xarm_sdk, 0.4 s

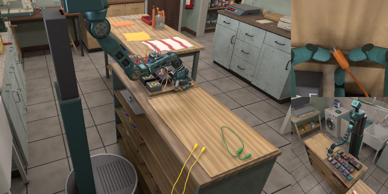R 590 -6 897, 0 0 -100, -92 39 0, 34, tips 0 -25 137, 22 13 136, -22 13 137. Base. Camera -169 -1163 1717, 34 77 -54, 92 -40 1
arm.set_servo_cartesian([589.8, -5.9, 897.3, 179.9, -0.3, -113.2])
arm.set_gripper_position(198)
arm.move_thumb(0.0, -25.3, 136.8)
arm.move_index(22.2, 12.8, 136.4)
arm.move_middle(-22.2, 12.8, 136.9)
base.move(0.0, 0.0, 0.0)

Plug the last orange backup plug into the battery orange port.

arm.set_servo_cartesian([589.5, -6.0, 895.9, 179.9, -0.3, -113.2])
arm.set_gripper_position(143)
arm.move_thumb(0.0, -19.3, 136.8)
arm.move_index(18.2, 10.8, 136.4)
arm.move_middle(-17.0, 9.7, 136.6)
